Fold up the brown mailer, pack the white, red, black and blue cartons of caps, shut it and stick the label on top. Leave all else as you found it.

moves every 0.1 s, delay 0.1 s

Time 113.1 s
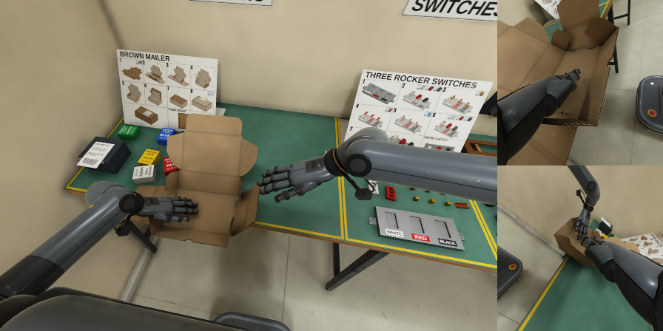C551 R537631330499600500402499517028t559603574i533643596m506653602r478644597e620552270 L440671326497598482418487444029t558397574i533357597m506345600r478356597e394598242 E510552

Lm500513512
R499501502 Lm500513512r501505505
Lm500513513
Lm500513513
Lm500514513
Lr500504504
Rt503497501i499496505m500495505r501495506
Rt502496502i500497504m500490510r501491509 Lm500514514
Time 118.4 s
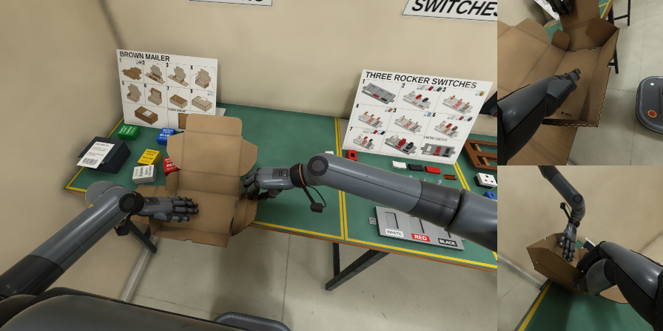C551 R509645339462592506409461515002t517541623i525560623m506560622r486561619e608579276 L440671326497598481418487444028t558397574i533357597m506347601r478355597e394598242 E510552

Rt502509497i499490496m500491496r501492497
Rt503514494i499489495m500491495r501491497
Rt504519492i499489495m500490495r501491496
Rt505523490i499489495m500490494r501491495
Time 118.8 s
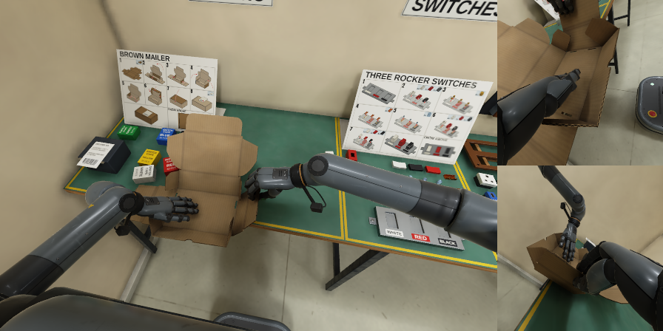C551 R510645339462592506409462515000t517540623i524554622m506555621r487554617e608579276 L440671326497598481418487444028t558397574i533357597m506347601r478355597e394598242 E510552

Rt505525488i499489495m500490494r501490494
hold
hold
L496498495
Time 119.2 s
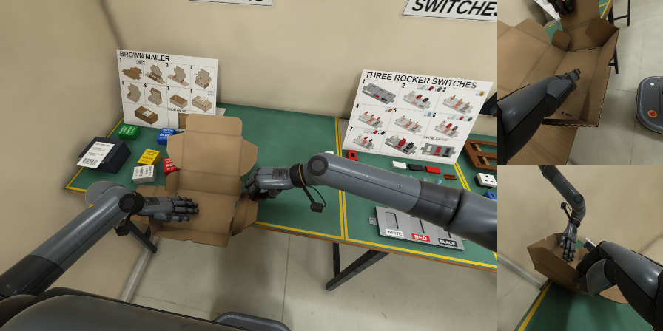C551 R509646339462592506409462514000t518540623i524553622m506553620r487553616e608579276 L440671326497598481418487444028t558397574i533357597m506347601r478355597e394598242 E510552

L497485495m500520518r500501500
R501500502 L500478498494501504500
R502500501 L504476502497502501500m500513510
R505500500 L511478506499504497500m500503502
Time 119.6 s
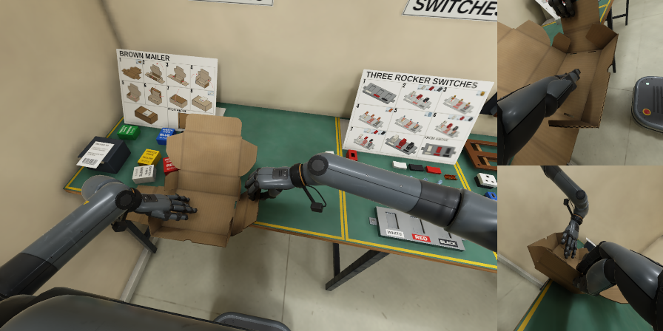C552 R510645339462592506409462514000t518540623i524553622m506553620r487552616e608579276 L440665324495597478418483445020t558397574i533357597m506364617r478356597e392596242 E510552

R510500499t504525488i499491496m500492496r501493498 L517482509500505493500m500487489
R517500499500500500500t503525488i499490496m500491496 L520486512501506490500m500482485
R524500499t502525488i499490495r501494499e510496490 L521489513502507488500
R529500498t501525488i499489495m500490494r501492497 L522491513502508488500m500491491
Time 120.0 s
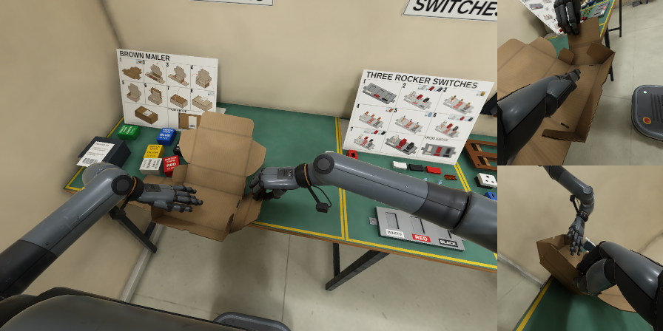C552 R514645339462592506409462514000t519540623i524555622m506552620r487548615e610579273 L446657328503598478413491451024t558397574i533357597m506356611r478356597e392596247 E510552

R533500498t500526488r501492495 L524494514502508487500
R535501498r501493495 L526499515503508486500
R537501498 L527504516503509485500
R536501498e511495486 L528507517503509485500
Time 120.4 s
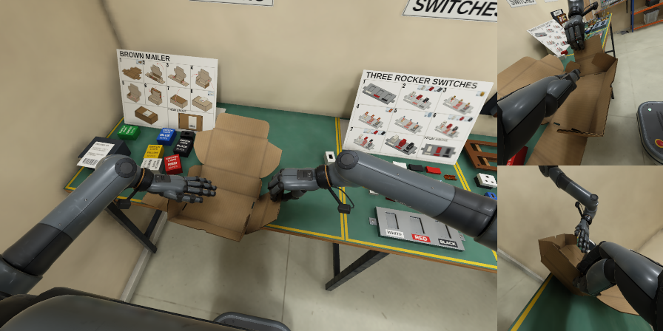C551 R528645338462592506409461514000t518539623i524554622m506552620r487546616e615578267 L457655334519596480408510462028t558397574i533357597m506347602r478356597e397601254 E510552

R535501499e510494487 L528508517503509485500
R535500499e509495487 L528508517503509485500
R535501498e508496487 L528508517503510484500
R532501498e506496491 L528508517504510484500
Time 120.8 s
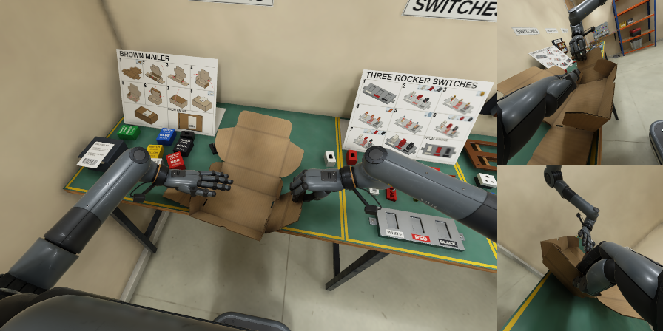C552 R545645336462592506409461514000t518539623i524555622m506551620r487545615e620575259 L472658342540589480409536478028t558397574i533357597m506347602r478356597e409608268 E510552

R529501498 L529509517504509485500
R525501499 L529509517503509485500
R521500499 L527508516503509486500
R512500499 L516504510502505492500
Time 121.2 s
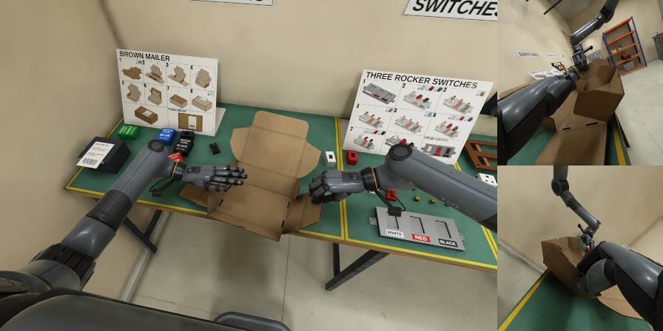C551 R556645336462592506409461514000t518539623i524555622m506551620r487545615e622574256 L483661349555580477417555491028t558397574i533357597m506347602r478356597e420610279 E510552

L505502504
R499500499 L499501500500500500500
hold
hold
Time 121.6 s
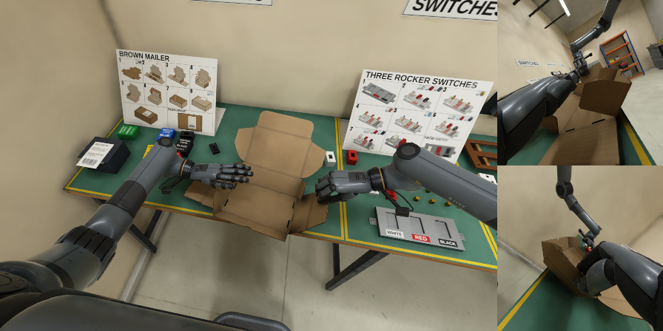C551 R559646335462592506409462514000t518539623i524555622m506551620r487545615e622574256 L488662351560576476421561497028t558397574i533357597m506347602r478356597e426609285 E510552

L500500500
hold
L499499498499498504500
L498498495498496511500
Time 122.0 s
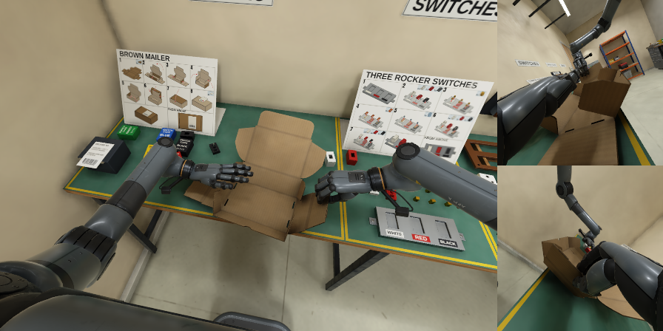C552 R559646335462592506409462514000t518539623i524555622m506551620r487545615e622574256 L487662351560577476421561496028t558397574i533357597m506347602r478356597e425609285 E510552

L498497492497494516500
L499496491497494517500
L500495491497494517500
L500496491497494517500
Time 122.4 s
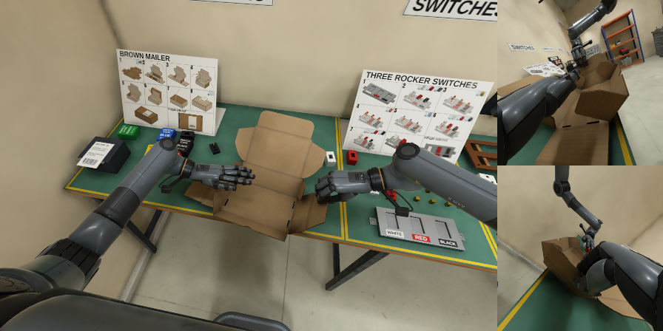C551 R559646335462592506409462514000t518539623i524555622m506551620r487545615e622574256 L486661348542588477409540487028t558397574i533357597m506347602r478356597e417610277 E510552

L500497492498494518500
L499497492498494518500
L499496492497493517500
L500497491497493517500
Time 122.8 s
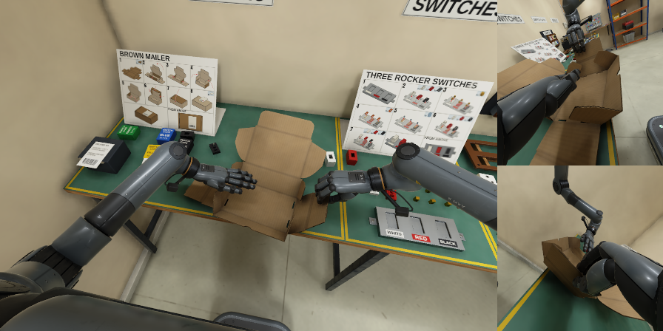C551 R559646335462592506409462514000t518539623i524555622m506551620r487545615e622574256 L485660345522595477404517478028t558397574i533357597m506347602r478356597e413608275 E510552

L500498492497494517500
L499498492497494517500
L499502494497495515500
L500507495498496511500
